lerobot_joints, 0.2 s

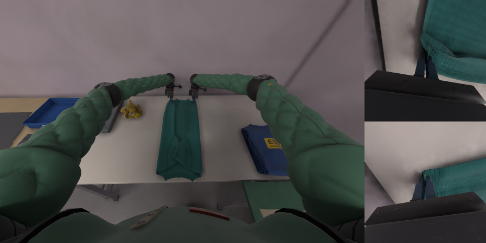R joints 80 15 -108 51 98 -71 125, 983 -103 16, -8 0 -100, -100 -2 8, 6. L joints 76 14 -97 48 89 -76 -54, 993 98 16, -8 0 -100, -100 -2 8, 6. Torso joints 768. Base. Head 0 49. Camera 146 0 724, 65 0 -76, 0 -100 0
{"right_j1.pos": 80.3, "right_j2.pos": 15.1, "right_j3.pos": -108.0, "right_j4.pos": 51.3, "right_j5.pos": 97.9, "right_j6.pos": -71.3, "right_j7.pos": 124.7, "right_grip.pos": 6, "left_j1.pos": 76.0, "left_j2.pos": 14.4, "left_j3.pos": -97.5, "left_j4.pos": 48.1, "left_j5.pos": 89.5, "left_j6.pos": -76.0, "left_j7.pos": -54.4, "left_grip.pos": 5, "t1.pos": 768.1, "forward.pos": 0.0, "left.pos": 0.0, "turn_left.pos": 0.0, "pan.pos": 0.0, "tilt.pos": 48.7}

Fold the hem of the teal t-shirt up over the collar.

{"right_j1.pos": 80.1, "right_j2.pos": 15.1, "right_j3.pos": -108.1, "right_j4.pos": 51.3, "right_j5.pos": 97.8, "right_j6.pos": -71.2, "right_j7.pos": 124.7, "right_grip.pos": 6, "left_j1.pos": 75.8, "left_j2.pos": 14.4, "left_j3.pos": -97.6, "left_j4.pos": 48.1, "left_j5.pos": 89.4, "left_j6.pos": -75.8, "left_j7.pos": -54.4, "left_grip.pos": 6, "t1.pos": 767.7, "forward.pos": 0.0, "left.pos": 0.0, "turn_left.pos": 0.0, "pan.pos": 0.0, "tilt.pos": 48.5}
